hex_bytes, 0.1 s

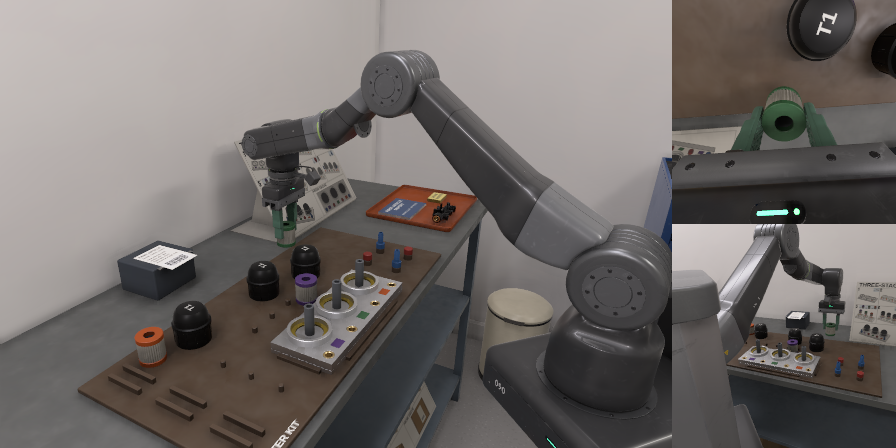R -122 452 1057, 0 100 0, -48 0 -88, 44. Base. Camera 543, 0 38 92, 100 0 0

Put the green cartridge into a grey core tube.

8CA88D738800800800AF9800800800
